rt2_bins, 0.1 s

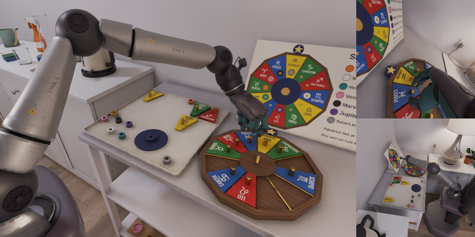R 649 -185 71, 7 2 -100, 13 -99 -1, 26, tips 15 27 124, 24 68 125, 6 67 125, -10 40 64, -21 39 58. Base. Camera 133 -420 462, 56 62 -55, 73 -69 -3

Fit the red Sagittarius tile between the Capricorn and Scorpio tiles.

0 135 146 130 127 130 128 187 128 128 128 128 128 128 128 128 128 128 128 128 128 128 128 128 128 128
